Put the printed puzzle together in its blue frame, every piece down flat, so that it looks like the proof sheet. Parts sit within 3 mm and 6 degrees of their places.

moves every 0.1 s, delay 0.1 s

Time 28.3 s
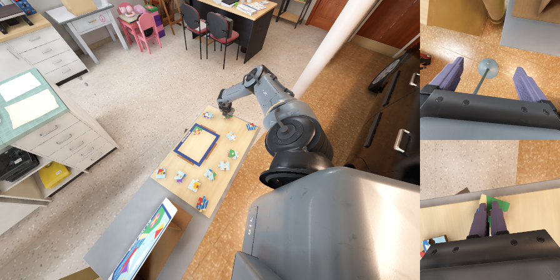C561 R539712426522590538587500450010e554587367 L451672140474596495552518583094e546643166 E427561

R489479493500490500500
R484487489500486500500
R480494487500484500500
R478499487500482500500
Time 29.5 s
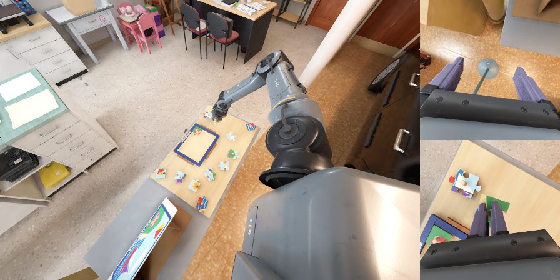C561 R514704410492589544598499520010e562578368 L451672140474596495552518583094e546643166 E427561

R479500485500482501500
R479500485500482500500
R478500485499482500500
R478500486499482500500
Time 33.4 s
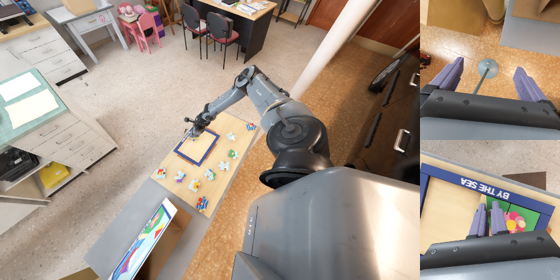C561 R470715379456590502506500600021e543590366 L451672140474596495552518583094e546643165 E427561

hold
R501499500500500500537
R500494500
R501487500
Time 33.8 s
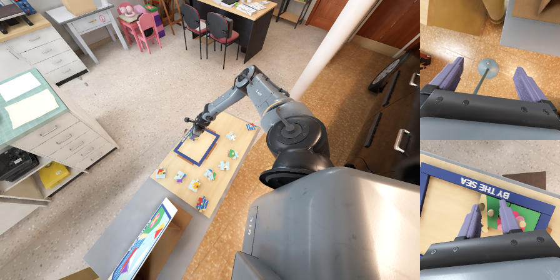C561 R470714379456590502506500600050e544590366 L451672140474596495552518583094e546643165 E427561

R506480497500502500500
R514477493500506499500
R527482487500511499500
R539489482500515499500
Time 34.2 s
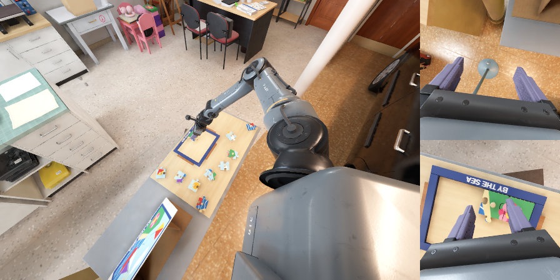C561 R477705376457590507515500599058e553582368 L450672140474596495552518583094e546643166 E427561

R547496479499517498500
R548499477499518498500
R548500477499519499500
R549501477499519499500
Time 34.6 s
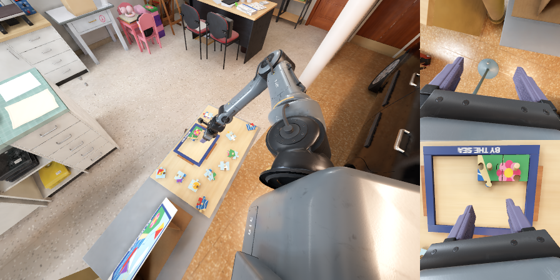C561 R498704366462591517542500591058e565577368 L451672140474596495552518583094e546643166 E427561

R550501477499519498500
R550501477499519498500
R549503477499519499500
R549506477499519499500
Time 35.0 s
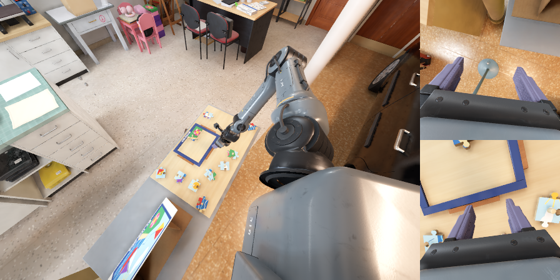C561 R520704356471592526566500575058e571574367 L451672140474596495552518583094e546643166 E427561

R547509478499518499500
R543512480499516499500
R532511485499512499500
R520508491499507499500
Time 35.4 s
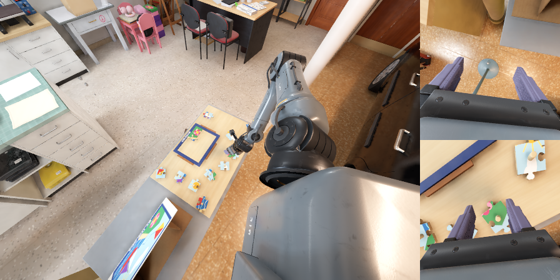C561 R538709347479593530582500557058e571578366 L451672140474596495552518583094e546643165 E427561

R509505496500503500500
hold
hold
hold
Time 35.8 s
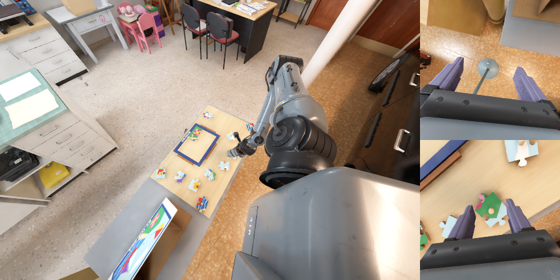C561 R540710346480593531584500555058e570579366 L451672140474596495552518583094e546643165 E427561

R500507500500500500466e493505501
R500513500e487511501
R498514501e490511500
R500511500
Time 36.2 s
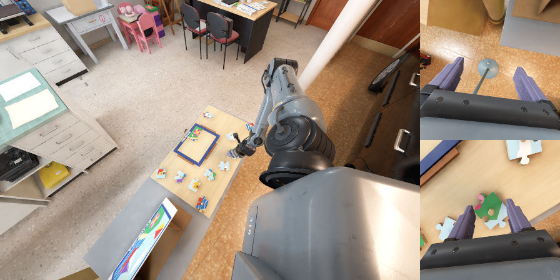C561 R540714346480593531584500555047e567583366 L450672140474596495552518583094e546643165 E427561

hold
R500501500
R500500501
R500500501500500500476
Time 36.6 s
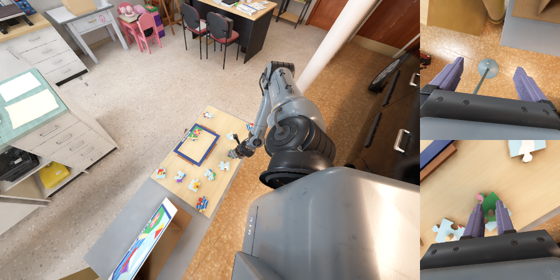C561 R540716346480593531584500555024e566584366 L451672140474596495552518583094e546643166 E427561

R500500500
hold
hold
R500497500
R500490500
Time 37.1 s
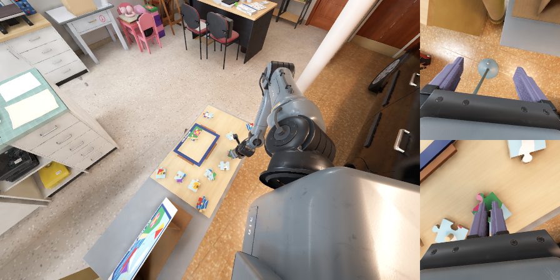C561 R540716346480593531584500555010e566584366 L451672140474596495552518583094e546643166 E427561

R497482503
R492476506500501500500
R483477513
R473483521500502500500
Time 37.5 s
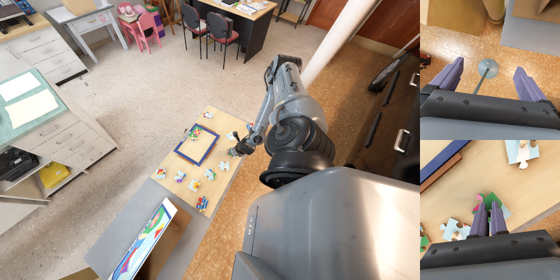C561 R538707348480593531584500554010e571575367 L451672140474596495552518583094e546643166 E427561

R466491527
R463496530500502500500
R462499532500503500500
R461500532500503500500
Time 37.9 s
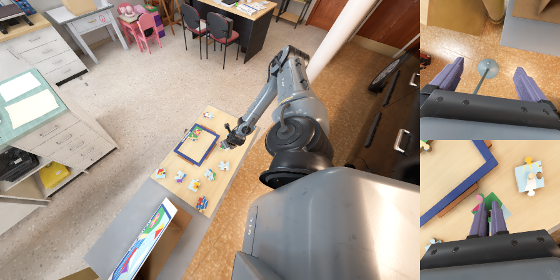C561 R523704360481593532586500552010e569574367 L451672140474596495552518583094e546643166 E427561

R460500531500503499500
R461499531500503499500
R461500531500502500500
R462504530500502500500
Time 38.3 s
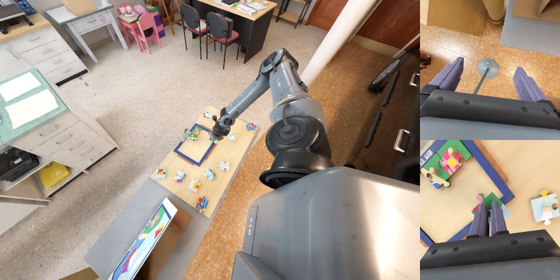C561 R506704374483593532588500548010e561578368 L451672140474596495552518583094e546643165 E427561

R466508526500502500500e472511501
R474512520500502500500e475513499
R483513514e482512498
R495512506e489508498
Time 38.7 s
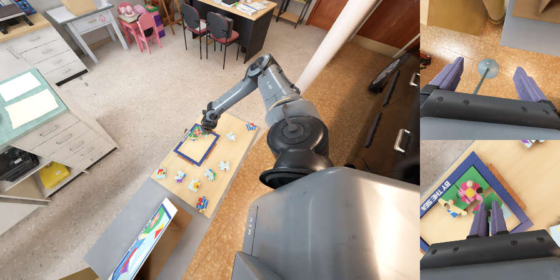C561 R492708385484593532589500545010e550584368 L451671140474596495552518583094e546643165 E427561

R499507502
R500503500
hold
R500500500
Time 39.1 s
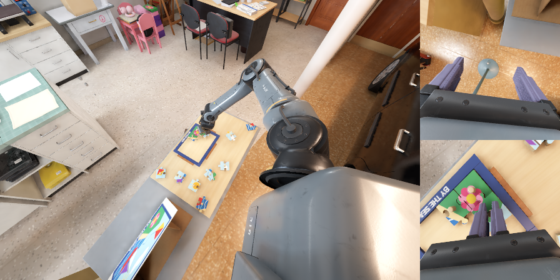C561 R491711386484593532589500545010e549585368 L451672140474596495552518583094e546643166 E427561

hold
R500502500
R500505500
R500506500
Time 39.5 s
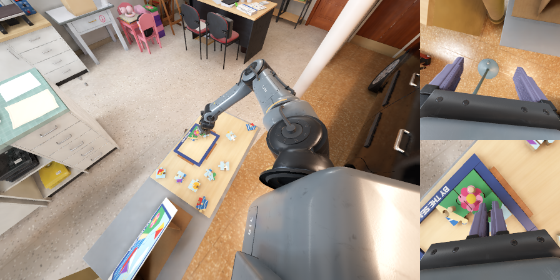C561 R491712386484593532589500545010e549586367 L451672140474596495552518583094e546643166 E427561

R500505500
R500505500
R500507500
R500506500
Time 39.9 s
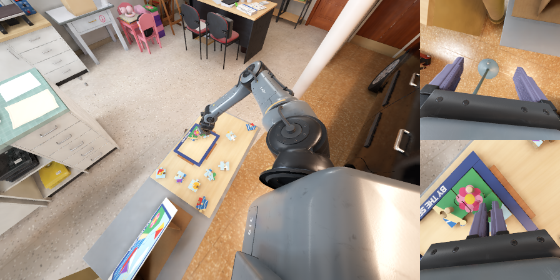C561 R491715386484593532589500545010e547588367 L451672140474596495552518583094e546643166 E427561

hold
hold
R500501500500500500511
hold
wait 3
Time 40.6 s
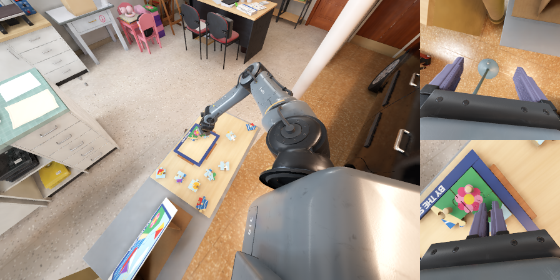C561 R491715386484593532589500545011e547588367 L451672140474596495552518583094e546643166 E427561

hold
R500496500500500500537
R500490500
R501484497
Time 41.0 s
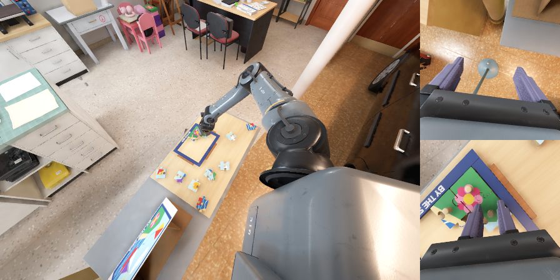C561 R491714386484593532589500545043e548587367 L451672140474596495552518583094e546643166 E427561

R502478490500501500500
R503479478500502500500
R505485465500504500500
R507492454500505500500
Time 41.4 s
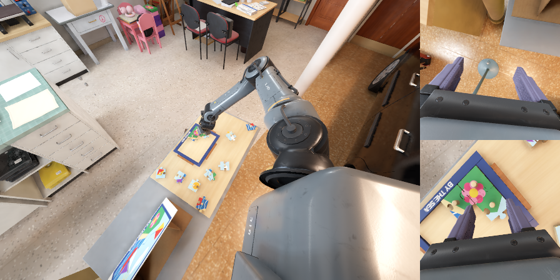C561 R493705379484593533590500543058e552582368 L451672140474596495552518583094e546643166 E427561

R507498449500505500500
R508500448499505500500
R508501448499505500500e485511497
R508501448500505500500
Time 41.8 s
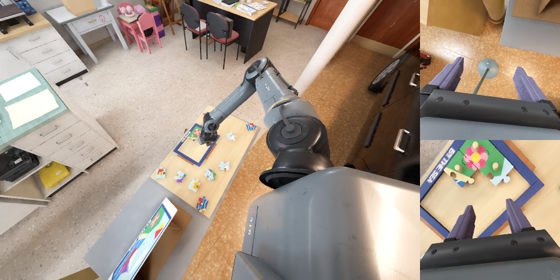C561 R496704357487593533593500536058e549586367 L451672140474596495552518583094e546643166 E427561

R507500448500505500500
R508502448500506499500
R508504448500506499500
R507507448500505500500
